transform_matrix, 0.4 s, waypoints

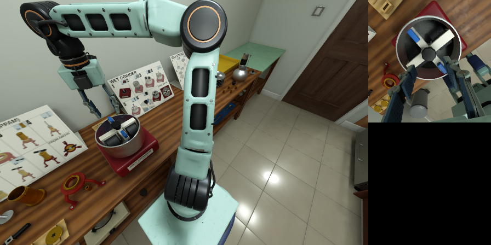R 448 26 333, 0 1 -100, -42 -91 -1, 58. Base. Camera -27 78 671, 45 -48 -75, -73 -68 0
matrix: 0.906 -0.422 -0.004 0.448 -0.422 -0.906 0.012 0.026 -0.009 -0.009 -1.000 0.333; gripper: 0.058
base: 0.000 0.000 0.000

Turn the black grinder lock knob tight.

matrix: 0.986 -0.168 0.004 0.445 -0.168 -0.986 0.007 0.026 0.003 -0.007 -1.000 0.351
